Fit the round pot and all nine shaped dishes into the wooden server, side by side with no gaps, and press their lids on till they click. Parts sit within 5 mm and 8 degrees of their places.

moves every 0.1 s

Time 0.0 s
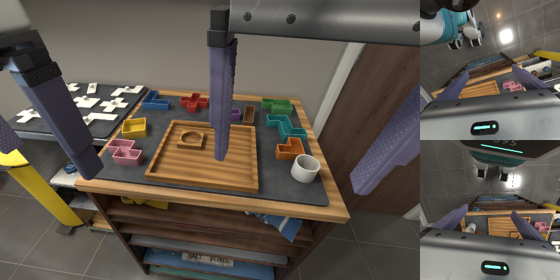C541 R518544285500600500405500531128e585490253 L447551294500600500405500532128e382493258 E518541

hold
R500497500 L500497500
R500490500e500491500 L500490500e500491500
R500482500e500482500 L500482500e500482500
R500478500e500478500 L500478500e500478500
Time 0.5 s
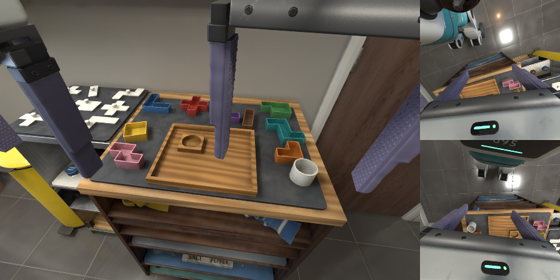C541 R519543285500600500405500532128e585491253 L447550294500600500405500531128e382494258 E518541

R500479500e500479500 L500479500e500479500
R500482500e500480500 L500482500e500480500
R500489500e501486501 L500489500e499486501
R500497500 L500497500
hold
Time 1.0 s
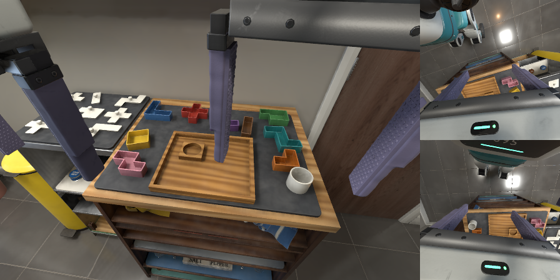C541 R518545285500600500405500531128e586490254 L447551294500600500405500531128e382493258 E518541

hold
hold
hold
B500500502
B500500508
B500500517
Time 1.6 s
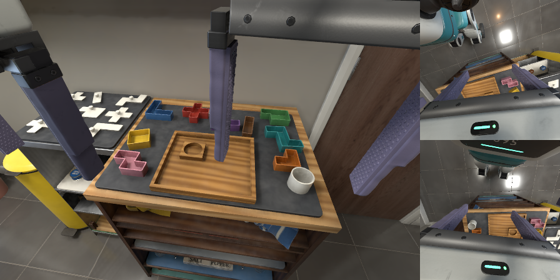C541 R518545285500600500405500531128e585490254 L447551294500600500405500531128e382493258 E518541

B500500527
R499500500 B500500536
L499500499 B500500544
B500500551
B500500557
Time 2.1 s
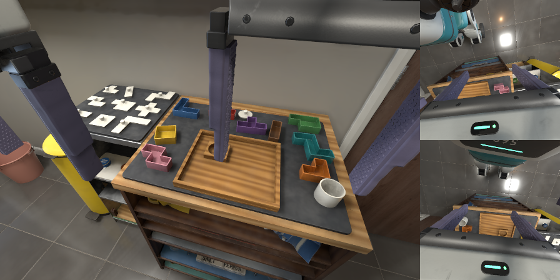C541 R518545285500600500405500531128e585490254 L447551294500600500405500531128e382494258 E518541

B500500563
B500500569
R499500500 B500500573
L499500500 B500500576
B500500578
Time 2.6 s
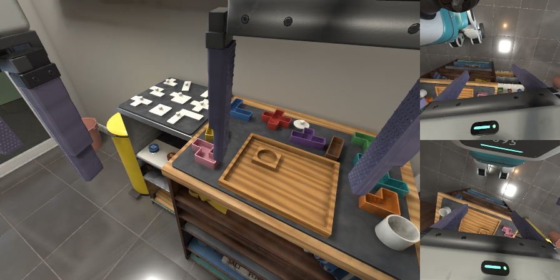C541 R518545285500600500405500531128e584490257 L447551294500600500405500531128e380494255 E518541

B500500579
B500500579
B500500578
B500500576
B500500573
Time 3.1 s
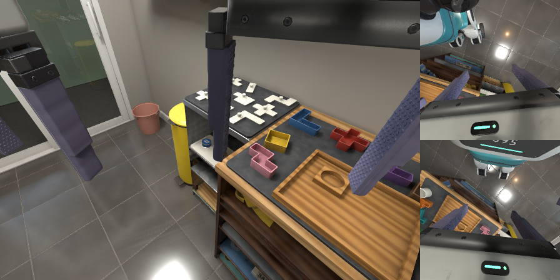C541 R518545285500600500405500531128e585490254 L446551294500600500405500531128e381494258 E518541

B500500569
B500500564
B500500558
B500500551
L501500500 B500500543
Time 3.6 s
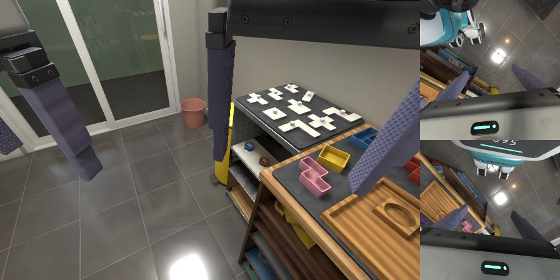C541 R518545285500600500405500531128e585490254 L447551294500600500405500531128e381494258 E518541

B500500535
R501500500 B500500527
B500500518
B500500509
R501500500 L501500501
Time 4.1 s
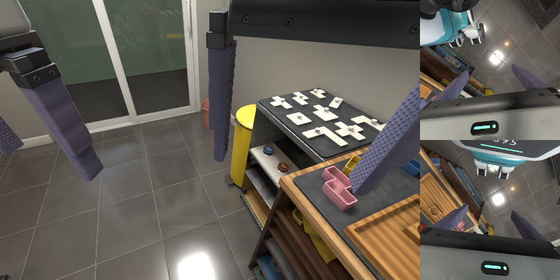C541 R518545285500600500405500531128e585490254 L447551294500600500405500531128e382493258 E518541

hold
hold
hold
hold
E491500
E470500
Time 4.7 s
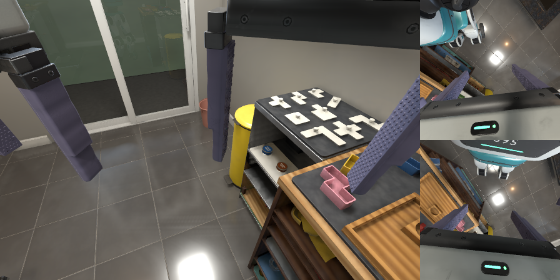C541 R517545286500600500404500530128e585490255 L446551293500600500404500530128e381493256 E517541

E438499
E406499
E379498
E362498
E357498
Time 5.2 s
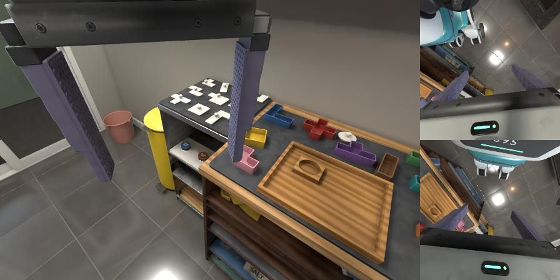C540 R479545286500600500406500465128e551490303 L418551247500600500406500465128e390494178 E479540

E364498
E382499
E411499
E446499
hold
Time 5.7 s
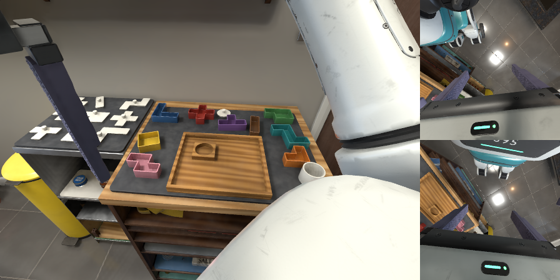C540 R457545271500600500431500427128e514490319 L419551210500600500431500427128e424494136 E453540

hold
hold
hold
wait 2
R498507509500498500460 L494509498500497500500
R496516519500496500460 L487518495500492500500
